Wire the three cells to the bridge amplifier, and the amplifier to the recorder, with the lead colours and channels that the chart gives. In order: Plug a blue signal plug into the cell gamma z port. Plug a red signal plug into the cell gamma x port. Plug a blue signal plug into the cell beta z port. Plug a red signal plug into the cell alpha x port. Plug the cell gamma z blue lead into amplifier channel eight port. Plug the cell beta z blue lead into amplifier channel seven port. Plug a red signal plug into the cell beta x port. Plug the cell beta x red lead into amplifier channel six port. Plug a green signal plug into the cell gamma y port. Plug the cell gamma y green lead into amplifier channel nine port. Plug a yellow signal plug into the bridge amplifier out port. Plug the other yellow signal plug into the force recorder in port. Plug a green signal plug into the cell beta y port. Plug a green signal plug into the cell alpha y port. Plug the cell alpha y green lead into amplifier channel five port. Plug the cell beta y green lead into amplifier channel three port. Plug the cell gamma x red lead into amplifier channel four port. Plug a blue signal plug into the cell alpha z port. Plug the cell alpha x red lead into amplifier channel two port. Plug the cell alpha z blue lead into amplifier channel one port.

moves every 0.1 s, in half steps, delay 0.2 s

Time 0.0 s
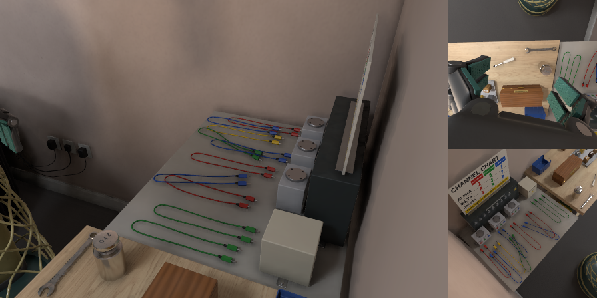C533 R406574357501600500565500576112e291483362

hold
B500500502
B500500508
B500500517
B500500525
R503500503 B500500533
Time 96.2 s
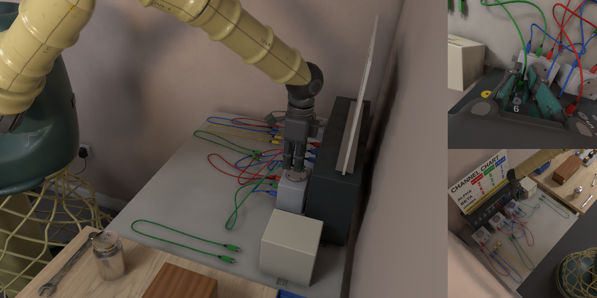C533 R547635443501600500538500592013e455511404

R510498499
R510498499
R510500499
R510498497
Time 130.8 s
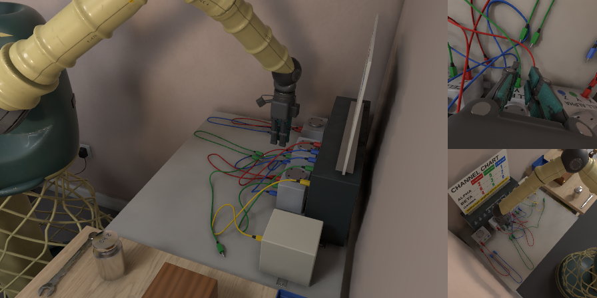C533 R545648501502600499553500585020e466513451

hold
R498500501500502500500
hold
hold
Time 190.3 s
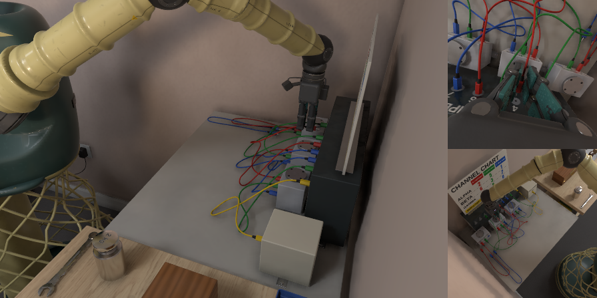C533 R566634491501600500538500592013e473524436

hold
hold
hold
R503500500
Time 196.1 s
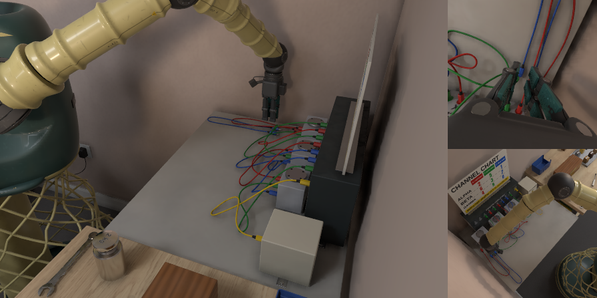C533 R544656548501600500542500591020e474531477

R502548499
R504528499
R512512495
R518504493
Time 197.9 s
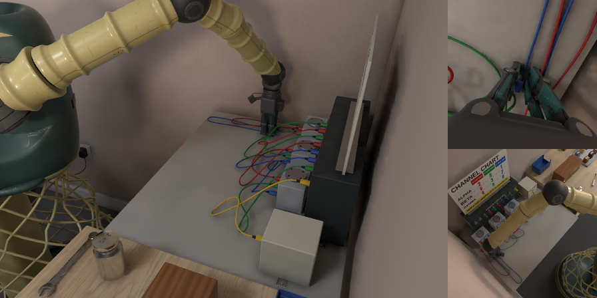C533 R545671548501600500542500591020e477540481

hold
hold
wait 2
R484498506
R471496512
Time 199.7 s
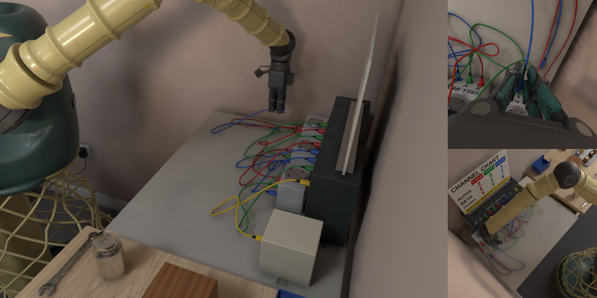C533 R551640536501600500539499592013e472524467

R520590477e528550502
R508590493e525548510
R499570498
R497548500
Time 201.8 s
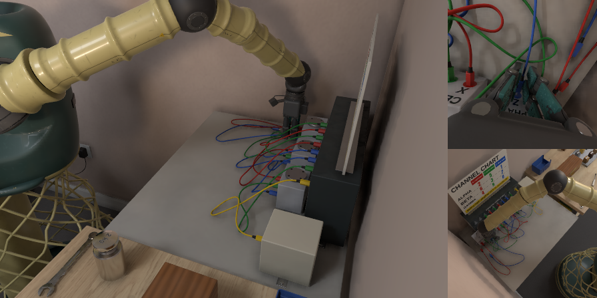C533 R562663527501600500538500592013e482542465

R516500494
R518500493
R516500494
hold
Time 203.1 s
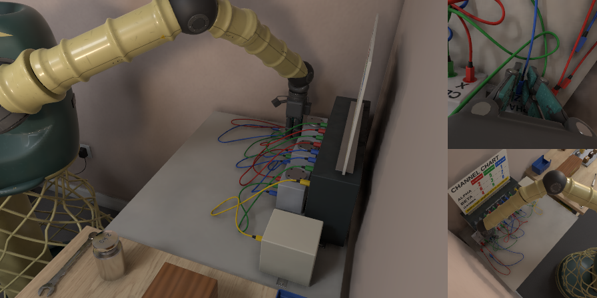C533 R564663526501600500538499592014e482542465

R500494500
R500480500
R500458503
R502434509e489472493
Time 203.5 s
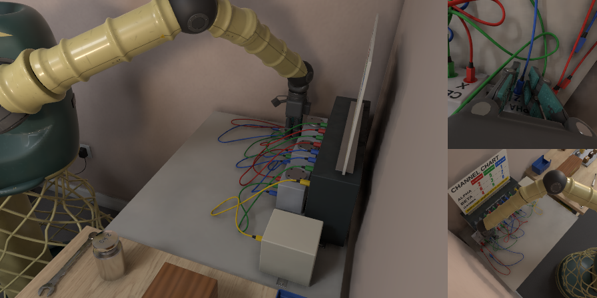C533 R564663526501600500538499592020e482542464

R507424523500504500500e488476505
R516432549500510500500e489490533
R520456572498516501500e495516559
R523482583498518501500
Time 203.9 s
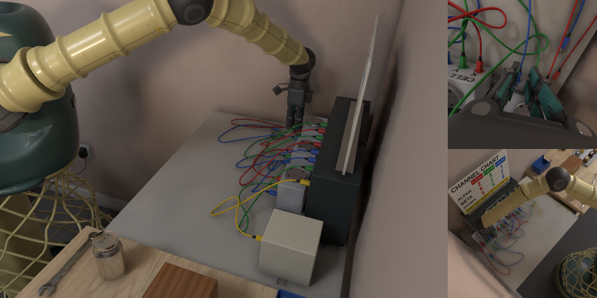C533 R565648530501600501540499592020e479537467

R523500575500518500500
R517504554500512500500
R510502533500508500500
R505502515
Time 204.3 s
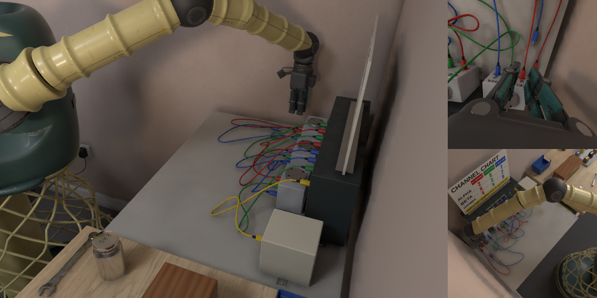C533 R569645544501600500550500586020e479543478

hold
hold
hold
R497510505
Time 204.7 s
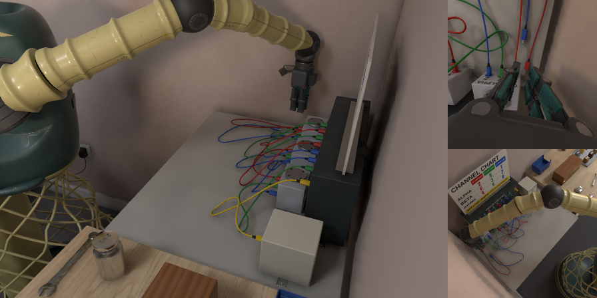C533 R571645548500600500553500585020e480546482

R496526511502498499500
R496548520503496497500
R495562522503496497500
R494572518504496499500
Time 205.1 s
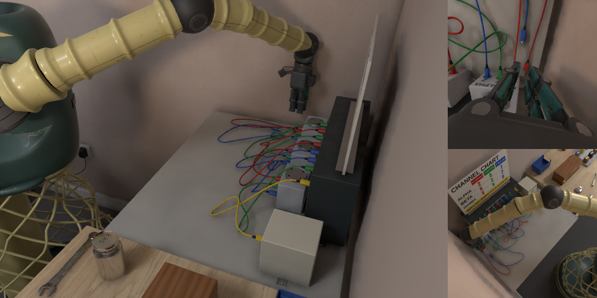C533 R571649550501600501552499585020e480549483

R496572511504498499500e513540500
R498562504e511536498
R501546502502500499500e506526500
R500530503e504518502
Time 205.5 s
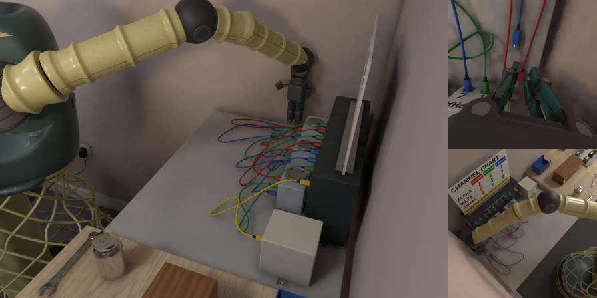C533 R570662553502600503551497586020e482555485

R498520501
hold
R499504498
hold
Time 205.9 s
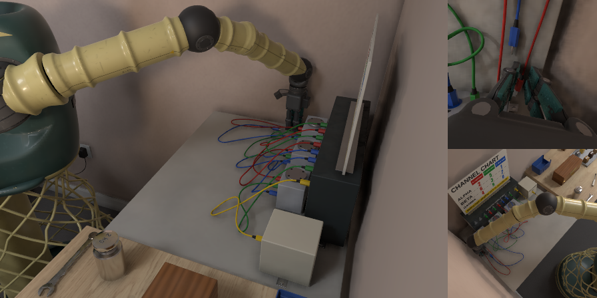C533 R570670554502600503551496586020e483560485

R500500500500500500480
hold
hold
hold
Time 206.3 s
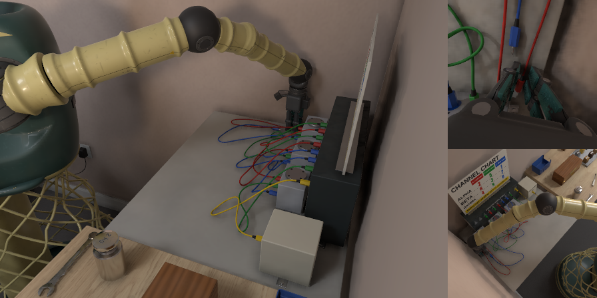C533 R570670553502600503551496586015e483560485

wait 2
R498484501
R498464501
R500436500
R499418498
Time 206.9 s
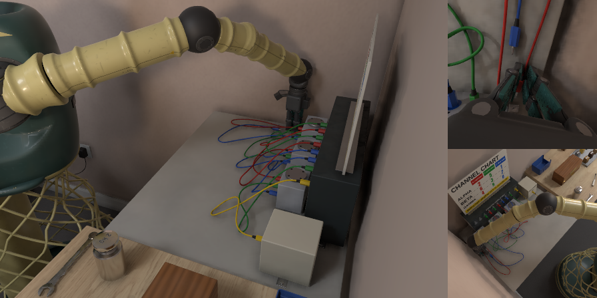C533 R570668554502600503551496586013e483558485

R500406497
R502408490497498500500e487454485
R506422464494496502500
R508444433493494504500
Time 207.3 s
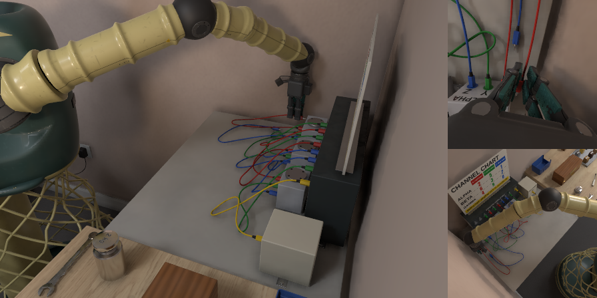C533 R570651553503600503550496586013e480547483

R512462413497492503500
R512476406498492501500
R512480403500492500500
R512480403498492501500e502474425
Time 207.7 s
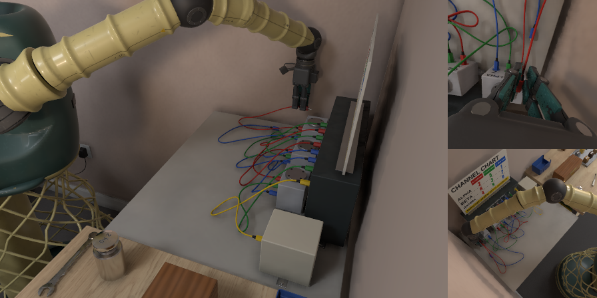C533 R571640541501600500547499588013e479541475

R511480409498492501500e501480428
R511484417500492500500
R508488438500494500500
R506490461498496501500
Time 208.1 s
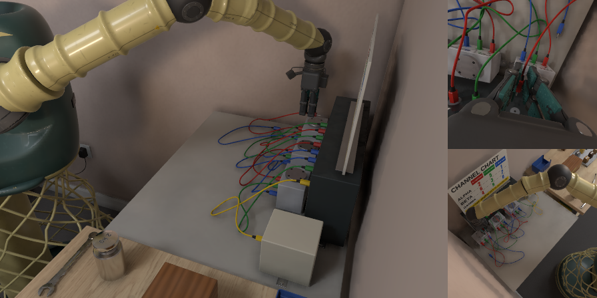C533 R574636518501600500541499591013e479534456

R503494482
hold
R498500501
hold
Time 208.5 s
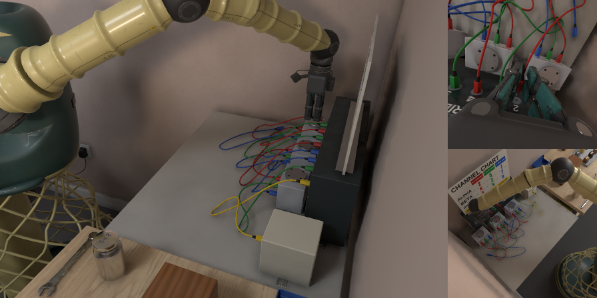C533 R575634511501600500538500592013e479533453

hold
hold
R501498502
R506498500
R510500502
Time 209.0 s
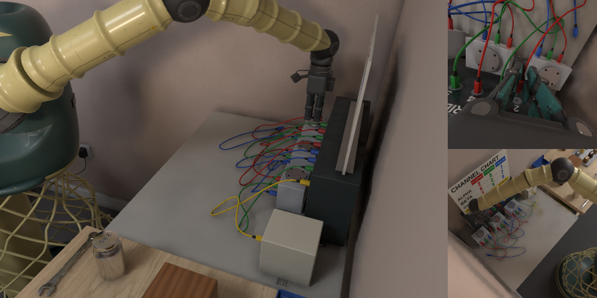C533 R575634511501600500538500592013e479533453

R511500501
R511500501
R510500499
R509500498
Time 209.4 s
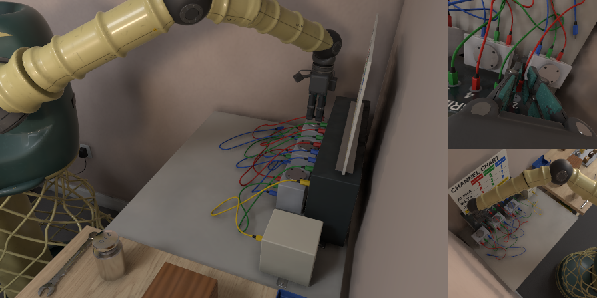C533 R577634511501600500538500592013e480535454

R510498497
R510498497
R510498497
R512500495500500497500
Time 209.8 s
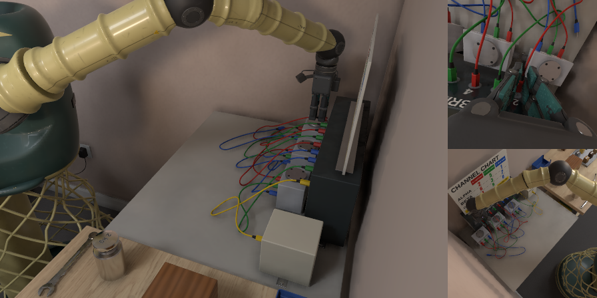C533 R579634510500600500538500592013e480536455

R513500494
R513498494
R516498494
R516500494
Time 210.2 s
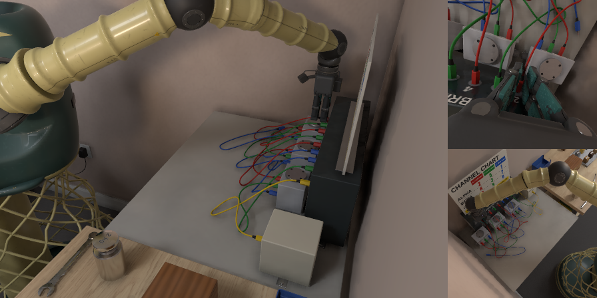C533 R580634510500600500539500592013e481538455

hold
hold
R503498500
R498498501
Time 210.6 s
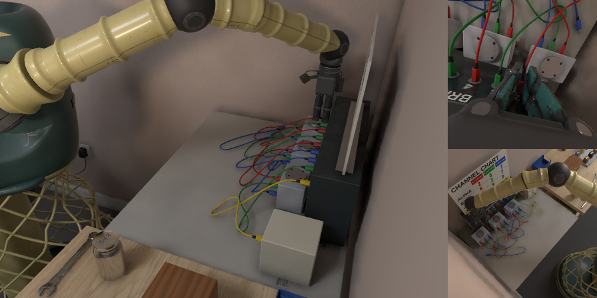C533 R581634509500600500539500592013e481539455

hold
R497498500
hold
hold
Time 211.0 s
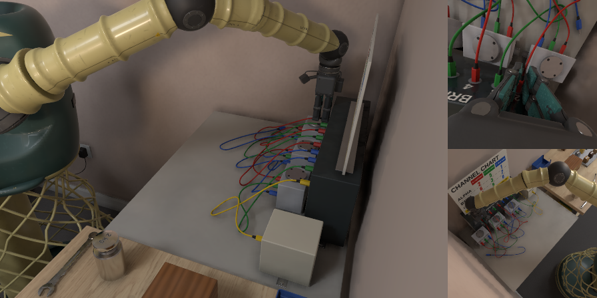C533 R581634509501600500538499592013e481538455

R497498500500500500510
R498498501500500500507
hold
R498500501
R498494501
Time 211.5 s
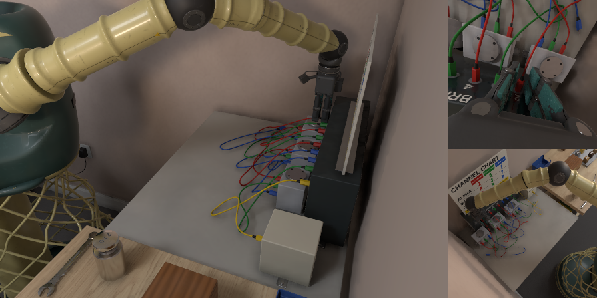C533 R581634509501600500538499592020e481538455

R498478501
R494460508
R485450523500496500500e488478505
R477458538500490500500e489480509
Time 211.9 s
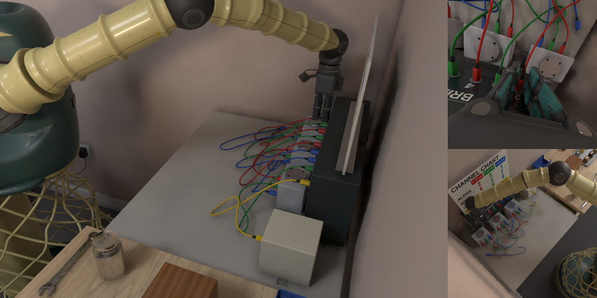C533 R581631510501600500538499592020e480535455

R475484542498478501500e493492511
R474510546498470501500
R470530557500466500500
R462538567500466500500
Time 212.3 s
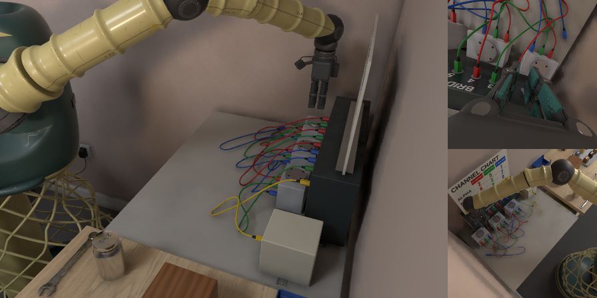C533 R577625516501600500531500595020e478533456

R456540572500464500500
R458540570500464500500e504514526
R459542569500466500500e505518527
R461542568502466499500e505520530
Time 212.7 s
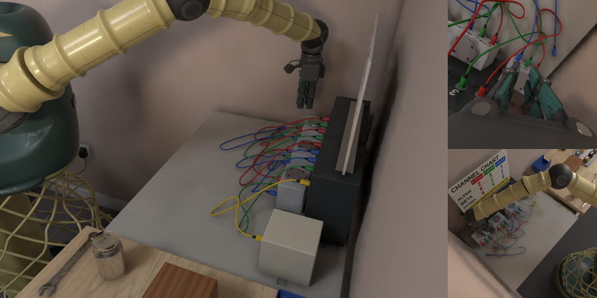C533 R569633532501600500502500600020e479535464

R462538567502468499500
R466532558500472500500
R475522542500480500500
R485514526501488502500
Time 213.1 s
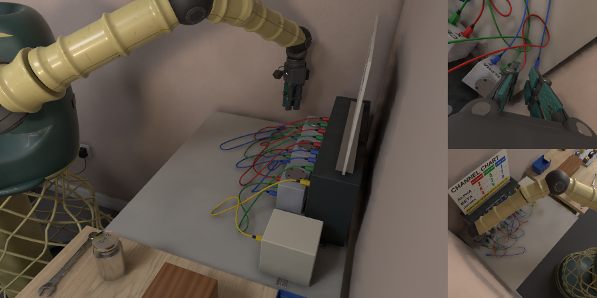C533 R562641544502600500480500598020e479538469

hold
R498502501
hold
hold
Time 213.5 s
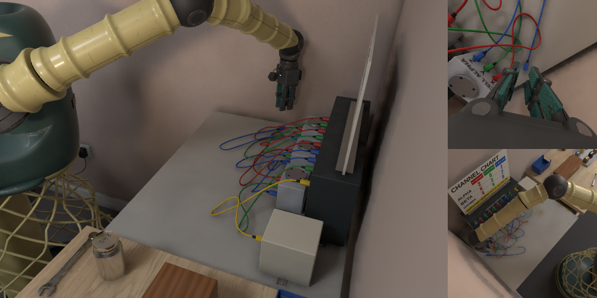C533 R558645551501600500470500595020e479540473

R496512501
R491528505
R488548510500498500500
R486562512e510528512
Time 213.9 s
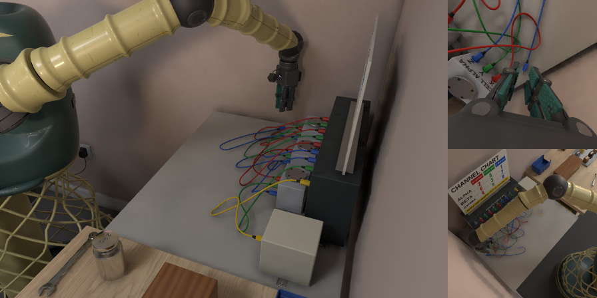C533 R558647551501600500470500595020e480541473

R488572510499498498500e511534509
R490574506
R495562504
R497544503
